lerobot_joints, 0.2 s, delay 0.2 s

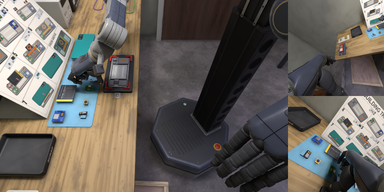R joints 26 59 -86 94 21 -97 90, 519 -104 881, 0 0 -100, 87 -49 0, 23, tips 16 20 106, 17 73 107, 6 43 74, -10 40 66, -21 39 60. L joints -95 -66 145 125 80 -114 19, 334 359 1116, 0 0 -100, -100 0 0, 96, tips 15 12 123, 21 -106 124, 4 -106 125, -13 -107 122, -28 -104 102. Torso joints 588. Base. Camera 536 389 1420, -26 -53 -81, -89 45 -1
{"right_j1.pos": 26.2, "right_j2.pos": 58.7, "right_j3.pos": -86.4, "right_j4.pos": 93.9, "right_j5.pos": 21.5, "right_j6.pos": -96.6, "right_j7.pos": 90.4, "right_grip.pos": 24, "right_thumb_x.pos": 16.4, "right_thumb_y.pos": 20.1, "right_thumb_z.pos": 105.9, "right_index_x.pos": 16.6, "right_index_y.pos": 73.5, "right_index_z.pos": 107.5, "right_middle_x.pos": 6.1, "right_middle_y.pos": 43.3, "right_middle_z.pos": 74.3, "right_ring_x.pos": -9.9, "right_ring_y.pos": 39.9, "right_ring_z.pos": 66.0, "right_little_x.pos": -21.4, "right_little_y.pos": 39.3, "right_little_z.pos": 59.6, "left_j1.pos": -94.7, "left_j2.pos": -66.5, "left_j3.pos": 144.6, "left_j4.pos": 124.6, "left_j5.pos": 79.6, "left_j6.pos": -113.6, "left_j7.pos": 18.6, "left_grip.pos": 100, "left_thumb_x.pos": 15.0, "left_thumb_y.pos": 12.0, "left_thumb_z.pos": 123.1, "left_index_x.pos": 21.1, "left_index_y.pos": -105.7, "left_index_z.pos": 124.2, "left_middle_x.pos": 4.0, "left_middle_y.pos": -106.2, "left_middle_z.pos": 125.3, "left_ring_x.pos": -12.6, "left_ring_y.pos": -106.9, "left_ring_z.pos": 121.5, "left_little_x.pos": -28.2, "left_little_y.pos": -104.4, "left_little_z.pos": 102.2, "t1.pos": 588.2, "forward.pos": 0.0, "left.pos": 0.0, "turn_left.pos": 0.0}

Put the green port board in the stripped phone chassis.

{"right_j1.pos": 26.7, "right_j2.pos": 58.4, "right_j3.pos": -86.8, "right_j4.pos": 94.0, "right_j5.pos": 21.2, "right_j6.pos": -96.0, "right_j7.pos": 90.0, "right_grip.pos": 24, "right_thumb_x.pos": 16.4, "right_thumb_y.pos": 19.9, "right_thumb_z.pos": 105.9, "right_index_x.pos": 16.5, "right_index_y.pos": 73.1, "right_index_z.pos": 107.5, "right_middle_x.pos": 6.1, "right_middle_y.pos": 43.4, "right_middle_z.pos": 74.2, "right_ring_x.pos": -10.0, "right_ring_y.pos": 40.0, "right_ring_z.pos": 65.4, "right_little_x.pos": -21.2, "right_little_y.pos": 39.3, "right_little_z.pos": 59.7, "left_j1.pos": -94.7, "left_j2.pos": -66.5, "left_j3.pos": 144.6, "left_j4.pos": 124.6, "left_j5.pos": 79.6, "left_j6.pos": -113.6, "left_j7.pos": 18.7, "left_grip.pos": 100, "left_thumb_x.pos": 15.0, "left_thumb_y.pos": 12.0, "left_thumb_z.pos": 123.1, "left_index_x.pos": 21.1, "left_index_y.pos": -105.7, "left_index_z.pos": 124.2, "left_middle_x.pos": 4.0, "left_middle_y.pos": -106.2, "left_middle_z.pos": 125.3, "left_ring_x.pos": -12.6, "left_ring_y.pos": -106.9, "left_ring_z.pos": 121.5, "left_little_x.pos": -28.2, "left_little_y.pos": -104.4, "left_little_z.pos": 102.2, "t1.pos": 588.2, "forward.pos": 0.2, "left.pos": 0.1, "turn_left.pos": 0.0}
